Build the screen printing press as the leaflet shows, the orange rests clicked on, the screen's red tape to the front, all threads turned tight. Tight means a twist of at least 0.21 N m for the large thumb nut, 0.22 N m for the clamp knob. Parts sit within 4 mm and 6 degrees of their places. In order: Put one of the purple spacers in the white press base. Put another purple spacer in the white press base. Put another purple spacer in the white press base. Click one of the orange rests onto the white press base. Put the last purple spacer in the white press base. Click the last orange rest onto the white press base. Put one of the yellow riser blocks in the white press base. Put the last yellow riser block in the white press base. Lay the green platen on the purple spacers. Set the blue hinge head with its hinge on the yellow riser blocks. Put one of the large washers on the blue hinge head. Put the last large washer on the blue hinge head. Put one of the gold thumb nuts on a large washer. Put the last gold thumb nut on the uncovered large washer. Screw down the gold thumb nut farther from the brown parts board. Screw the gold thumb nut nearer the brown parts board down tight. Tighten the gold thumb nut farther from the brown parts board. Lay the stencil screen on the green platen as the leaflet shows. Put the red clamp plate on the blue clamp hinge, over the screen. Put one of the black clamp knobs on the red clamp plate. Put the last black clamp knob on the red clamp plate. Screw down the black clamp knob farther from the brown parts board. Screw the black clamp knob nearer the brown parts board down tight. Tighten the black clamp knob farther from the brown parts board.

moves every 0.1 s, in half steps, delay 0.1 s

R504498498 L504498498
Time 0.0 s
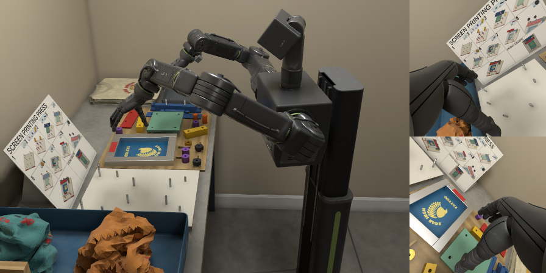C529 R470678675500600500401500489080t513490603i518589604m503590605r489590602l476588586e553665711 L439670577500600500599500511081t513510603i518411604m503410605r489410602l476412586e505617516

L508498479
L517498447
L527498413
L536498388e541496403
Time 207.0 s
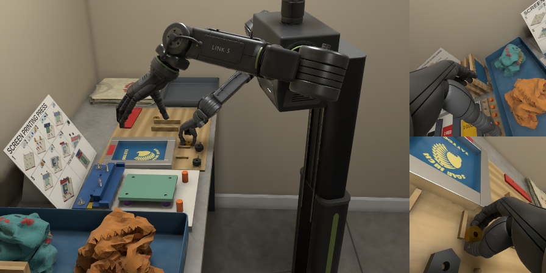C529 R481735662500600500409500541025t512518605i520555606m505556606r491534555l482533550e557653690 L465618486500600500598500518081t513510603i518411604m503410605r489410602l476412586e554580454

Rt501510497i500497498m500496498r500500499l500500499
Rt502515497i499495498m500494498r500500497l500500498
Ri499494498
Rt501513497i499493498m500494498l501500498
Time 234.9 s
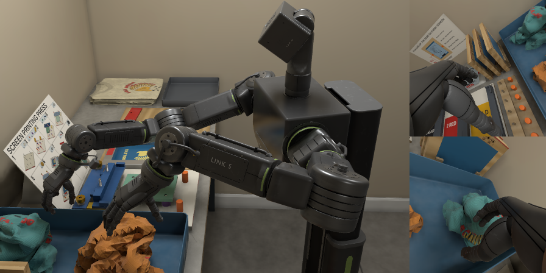C529 R396700514500600500424500435046t513510605i520568605m505568605r492534555l482533550e473668573 L463652435500600500598500519081t513510603i518411604m503410605r489410602l476412586e553614404

hold
hold
hold
hold
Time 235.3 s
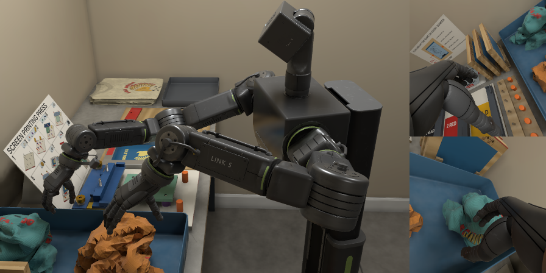C529 R396700515500600500424500435046t513510605i520568605m505568605r492534555l482533550e473668573 L463651436500600500598500519081t513510603i518411604m503410605r489410602l476412586e553614404

hold
Rt511506501i500508500m500503501r500500501
Rt533523495i501523496m500513501r500499511l500499503
Rt544542482i502537488m500534499r497519539l498505523
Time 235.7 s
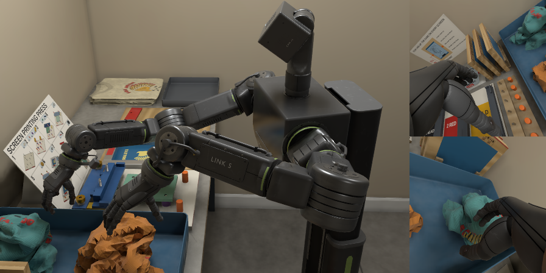C529 R396700515500600500424500435046t520513605i520573606m505570606r492534556l482533550e473668573 L463651436500600500598500519081t513510603i518411604m503410605r489410602l476412586e553614404

Rt532555468i502538481m499547488r494561540l490532537
Rt502557462i501528481m499539483r494586511l482562522
Rt486540472r497563491l486563498
Rt488517488i500506494l495535488
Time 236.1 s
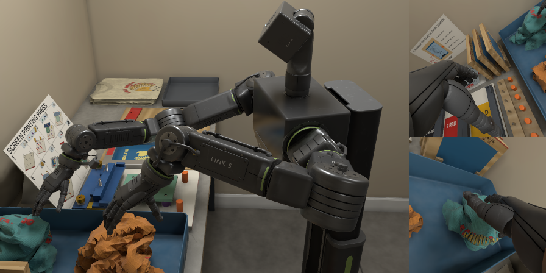C529 R396700515500600500424500435024t555582564i522618584m504621592r485612591l466589583e473668573 L463651436500600500598500519081t513510603i518411604m503410605r489410602l476412586e553614404

Rt492503500i500499501m500497503r500504497l500508495
Rt496494508i501492508m500465516r501486508l500496503
Rt492488513i502481515m500423502r504441511l505470512
Rt486484514i502478515m500420463r506418480l513440496
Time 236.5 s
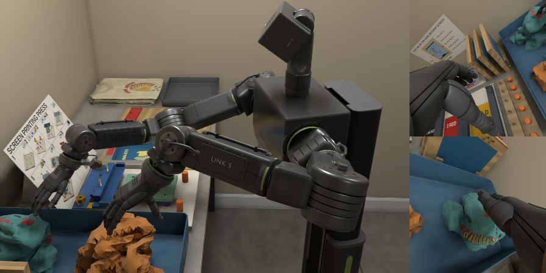C529 R396700515500600500424500435011t546583568i523614588m504600604r486606594l466594580e473668573 L463651436500600500598500519081t513510603i518411604m503410605r489410602l476412586e553614404

Rt482486509i501483510m501451448r505438453l514442467
Rt488490506r502476454l504466459
Rt494496500i500496502l505493475
Rt499498500m500500496r500501493
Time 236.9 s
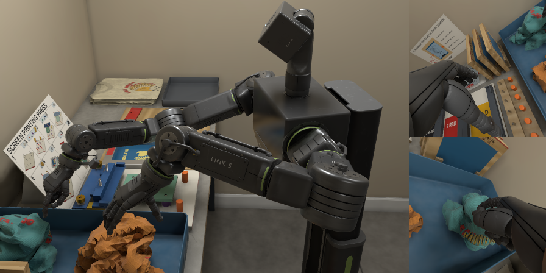C529 R396700515500600500424500435000t528567580i524593601m505533555r491532552l480530549e473668573 L463651436500600500598500519081t513510603i518411604m503410605r489410602l476412586e553614404

R501498506500502500500t500499500l501501496
R495502523501516498500t500499500
R488504549503536495500l500501498
R483508575505558492500e496492528
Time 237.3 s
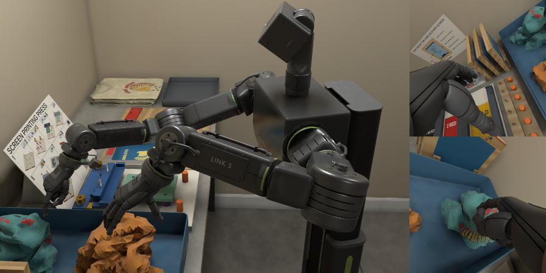C529 R395700518501600501419502442000t528566579i524592602m505533554r492532549l481531546e473668574 L463651435500600500598500519081t513510603i518411604m503410605r489410602l476412586e553614404

R484510589506572487500e495488530
R492512594506580487500e497494531
R504512590504584486500e500498531
R521510582502584485500e499492539
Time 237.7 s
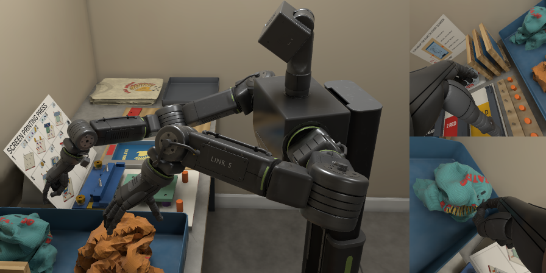C529 R393702531509600501403509477000t528566579i524592602m505533554r492532549l481532546e473668579 L463651436500600500598500519081t513510603i518411604m503410605r489410602l476412586e553614404

R534508574500584486500e490458557
R551508565498584485500e484416573
R566512564498584485500e484390573
R580516560496584483500e492384564
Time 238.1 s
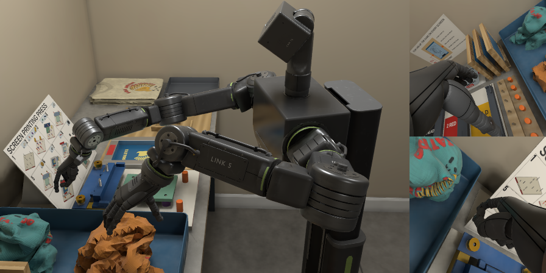C529 R399704542516599494405517526000t528566579i524592602m505533554r492532549l481532546e472662589 L463651436500600500598500519081t513510603i518411604m503410605r489410602l476412586e553614404

R587520553494582484500e499400549
R574534540494564487500e500430526
R552552526496542491500e500460504 Le494500501
R529556514e494482487
